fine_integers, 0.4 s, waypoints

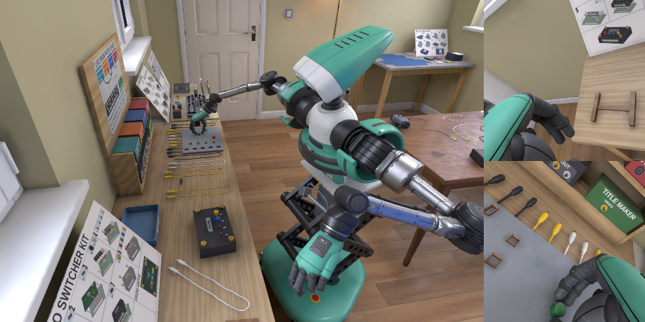R 377 -727 29, 1 0 -100, 98 -20 1, 21, tips 15 29 124, 23 65 125, 6 65 125, -10 40 66, -21 39 59. L 420 432 205, 1 0 -100, -92 -39 -1, 25, tips 15 -27 125, 24 -67 126, 6 -67 126, -10 -41 66, -21 -39 60. Base. Camera 713 768 805, -31 -78 -54, -93 37 1
37695,-72717,2893,24318,19777,29,2112,1481,2864,12425,2329,6479,12512,597,6474,12534,-977,4049,6566,-2147,3924,5924,41959,43176,20511,-26123,17275,-132,2471,1453,-2684,12451,2366,-6655,12564,611,-6654,12561,-996,-4063,6564,-2125,-3931,5988,0,0,0

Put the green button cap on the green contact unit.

37707,-72720,2659,24322,19762,39,1617,1485,3219,12423,2329,6179,12511,597,6074,12533,-977,4047,6576,-2132,3907,5926,41978,43180,20522,-26124,17275,-134,2488,1440,-2675,12428,2363,-6651,12566,621,-6690,12573,-999,-4070,6550,-2097,-3933,5990,5,1,0
